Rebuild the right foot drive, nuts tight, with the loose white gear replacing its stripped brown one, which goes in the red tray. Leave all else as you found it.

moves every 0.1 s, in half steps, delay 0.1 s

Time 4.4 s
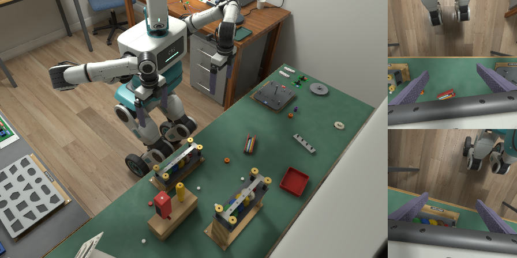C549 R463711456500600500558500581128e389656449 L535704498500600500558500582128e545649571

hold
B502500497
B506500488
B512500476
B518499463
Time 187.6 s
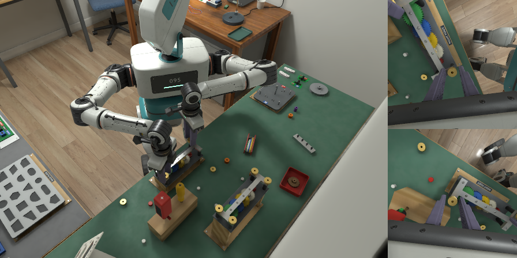C549 R478730394500600500527500596035e409673424 L501730438500600500441500581035e571661465

R500500500500380500500e502510498 L500500500500380500500
R500500500498380500500 L500498500500380500500e490464517
R500498500498380500500 L500498500500382502500
R500500500500380500500 L500500500500382500500
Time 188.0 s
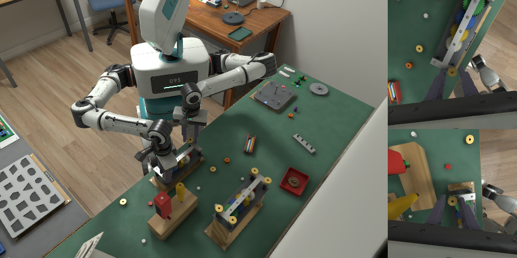C549 R478730394500600500441500581035e410675423 L501730438500600500400500504035e569655468

R502502500500382500500e502510498 L500502500500380500500
R500502500500382500500 L500500500500380500500e481460523
R500498500500380500500 L500498502500382500500
R500498500500380500500 L500498500500382500500
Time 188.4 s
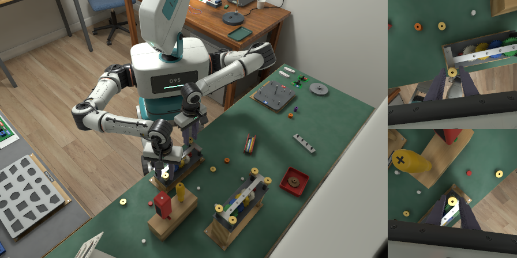C549 R478730394500600500400500505035e410677423 L501730438500600500434500425035e566647472

R500502500500380500500e502506498 L500500500500380500500
R500500500500388500500 L500500500500388500500
R500500500500430500500 L500500500500430500500
hold
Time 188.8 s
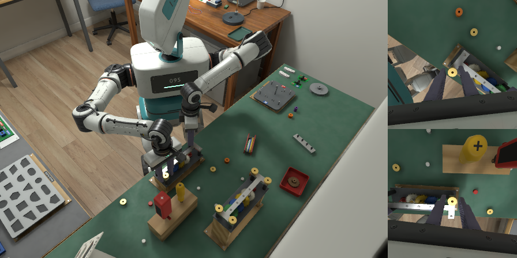C549 R478730394500600500429500430035e410679422 L501730438500600500511500401035e561639477

R500500500500496500500
L500500500500500500500
hold
hold
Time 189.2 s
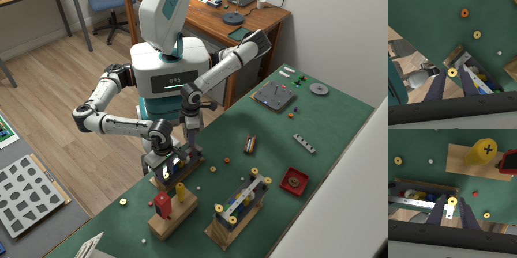C549 R478730394500600500432500426035e410679422 L501730438500600500516500401035e560638478

R500500500500504500465 L500500500500504500465
R500500500500506500500 L498500500500506500500
R500500500500506500500 L500500500500506500500
R500500500500510500500 L500500500500510500500
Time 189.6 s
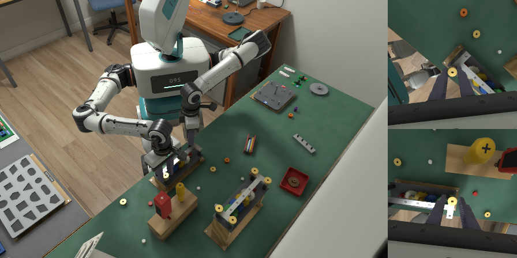C549 R478730394500600500430500428035e410679422 L501730438500600500513500401024e560638478

R500500500500526500500 L500500500500526500500
R500500500500548500500e498494502 L500500500500548500500
R500500500500578500500 L500500500500578500500
R500500500500604500500 L500500500500604500500
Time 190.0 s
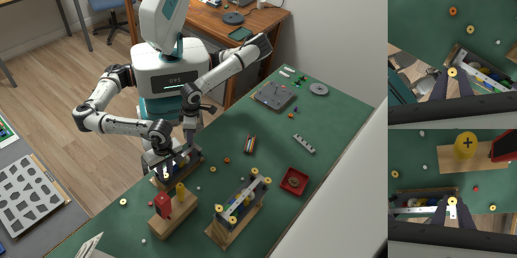C549 R478730394500600500414500450024e410679422 L501730438500600500486500401023e562640477

R500500500500618500500e498488502 L500500500500616500500
R500500500500620500500 L500500500500620500500
R500500500500620500500 L500500500500620500500
R500500500500620500500e498490502 L500500500500620500500e514532484
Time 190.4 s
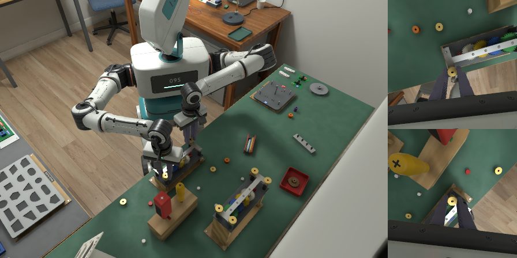C549 R478730394500600500406500533024e410677423 L501730438500600500415500447023e567648472

R500500500500620500500 L500500500500620500500
R500500500500620500500 L500500500500620500500
R500500500500620500500e500490502 L500500500500620500500
R500500500500620500500 L500500500500618500500
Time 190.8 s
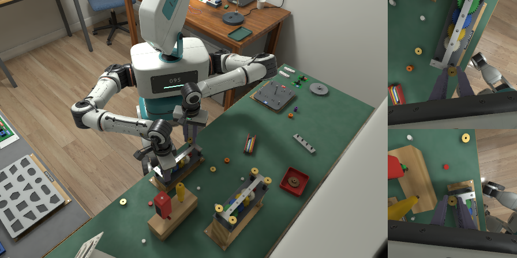C549 R478730394500600500467500595024e410675423 L501730438500600500406500533023e570656468

R500500500500620500500e501484504 L500500500500618500500
R500500500500618500500 L500500500500620500500
R500500500500618502500 L500500500500620500500e503524490
R500500500500620502500 L498500500500620500500
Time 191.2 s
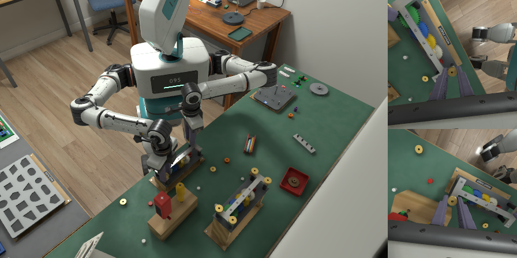C549 R478730394500600500553500585024e409672424 L501730438500600500467500594023e571663465

R500500500500620500500e501484504 L498500500500620500500
R500500500500620500500 L498500500500620500500
R500500500500620500500 L498500500500620500500
R500500500500620500500e503484506 L498500500500620500500
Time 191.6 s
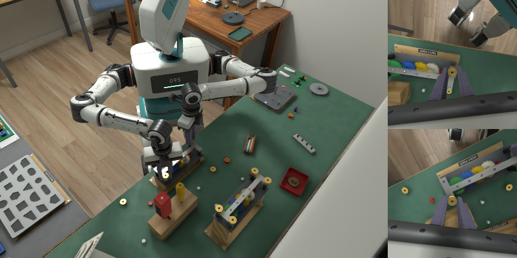C549 R478730394500600500599500511024e409670425 L501730438501600500553500585023e572668462

R500500500500620500500 L500500500500620502500e503520496
R500500500500620500500 L500500500500620500500
R500500500500620502500 L500500502500620500500
R500500500500620502500e505482507 L500500502500620500500
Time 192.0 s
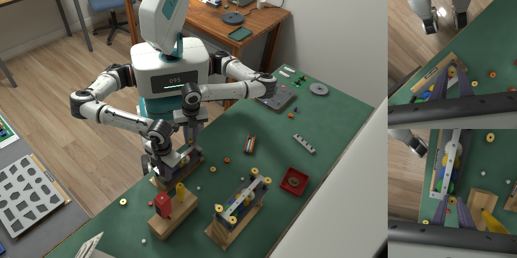C549 R478730394500600500571500429024e410666426 L501730438500600500599500511023e572673461

R500500500500620500500 L500500502500620500500
R500500500500612500500 L500500502500612500500
R500500500500570500500 L500500502500570500500
hold
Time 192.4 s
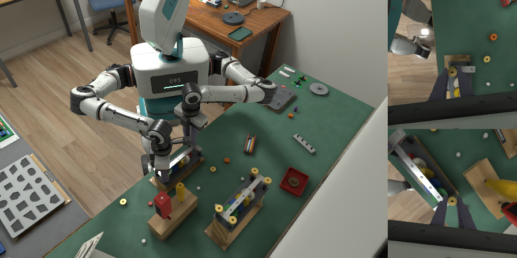C549 R478730394500600500496500400024e410663427 L501730438500600500575500434023e572679459

R500500500500504500500
hold
hold
R500500500500498500511 L500500500500498500512
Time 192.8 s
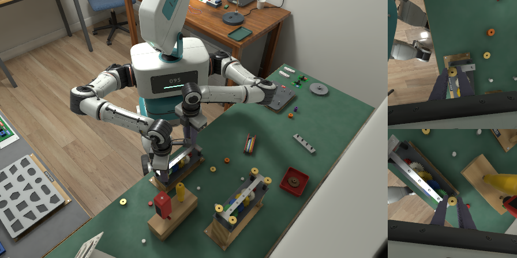C549 R478730394500600500491500400024e410663427 L501730438500600500572500431023e572679459

R500500500500494500500 L500500500500496500500
R500500500500492500500 L500500500500492500500
R500500500500490500500e502494502 L500500502500488500500
R500500500500474500500 L500500502500474500500
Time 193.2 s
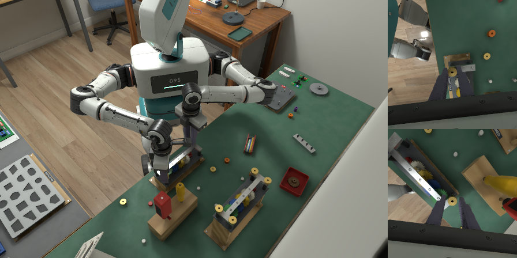C549 R478730394500600500495500400035e410663427 L501730438500600500575500434029e572679459

R500500500500452500500 L500500500500452500500e501484504
R500500500500422500500 L500500498500420500500
R500500500500396500500 L500498500500396500500
R500500500500384500500e499516494 L500498500500384500500
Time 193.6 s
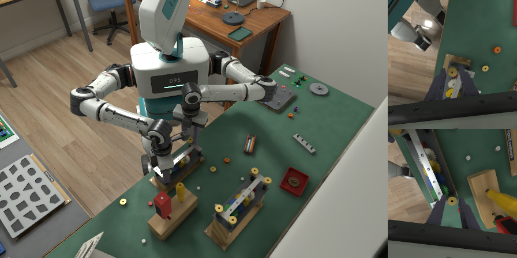C549 R478730394500600500540500408035e410664427 L501730438500600500597500474035e572677460

R500500500500380500500 L500500500502380500500
R500500500500380500500 L500500500500380502500e499474508
R500500500500380500500 L500500500500380500500
R500500500500380500500e501510496 L500500500500380500500
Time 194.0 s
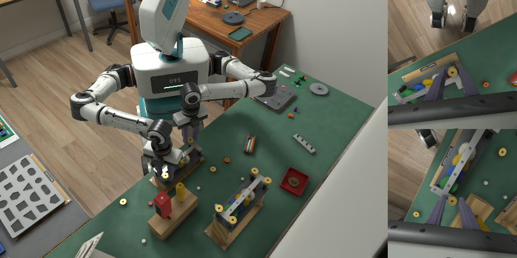C549 R478730394500600500596500473035e409668425 L501730438500600500581500559035e572672461

R500502500500380500500 L500500500500380502500
R500500500500382500500 L500500500500380502500
R500500500500382500500e501510496 L500500500500382500500e498470512
R500500500500380500500 L500500500500382500500
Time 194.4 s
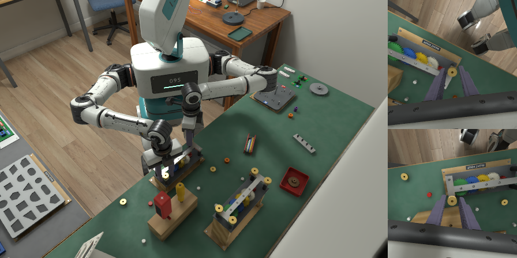C549 R478730394500600500581500558035e409671424 L501730438500600500504500600035e572667463

R500500500500380500500 L500500500500380500500
R500500500498380500500e498508498 L500500500500380500500
R500500500498380500500 L500500500500380500500
R500500500500380500500 L500500500500380500500e494466517
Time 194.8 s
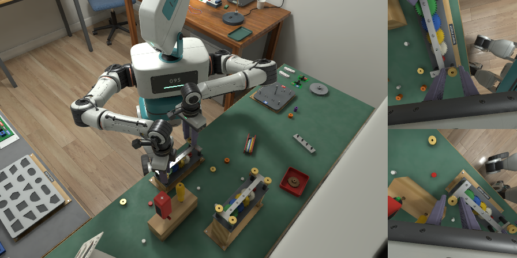C549 R478730394500600500505500600035e410673424 L501730438500600500425500566035e571661466

R500502500500380500500 L500500500500382500500
R500500500500380500500e500508498 L500498500500382500500
R500500500500380500500 L500500502500380500500
R500500500500382500500 L500500500500380500500
